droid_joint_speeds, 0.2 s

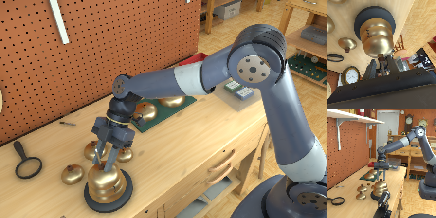R joints -28 38 75 44 65 -98, 464 370 139, -17 62 -77, -96 -28 -1, 34. Torso joints 411. Base. Camera 29 487 715, 58 -46 -67, -63 -77 -2

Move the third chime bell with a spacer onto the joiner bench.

[-0.05, 0.06, 0.00, 0.03, -0.08, -0.01, 0.69, 0.000, 0.000, 0.000, 0.00]
